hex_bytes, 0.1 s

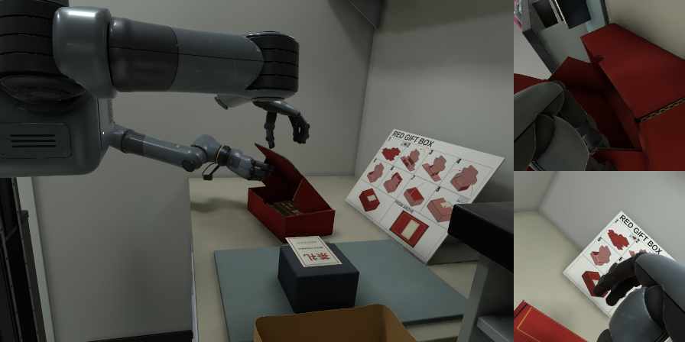R 89 172 939, 15 99 7, 91 -17 39, 66, tips 17 5 124, 27 88 125, 6 88 125, -16 89 121. L 50 298 986, 88 30 37, -38 0 92, 0, tips 16 -23 123, 23 -37 119, 6 -38 119, -14 -59 119. Base. Camera 1275, 1 27 96, 100 -5 0

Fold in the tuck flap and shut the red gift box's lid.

7F97FF81E81580D7E54E18008008008008008008008008008008008007FC7FF803800800800FFF7EC86080D8067B382D8007EC807800800800800800800
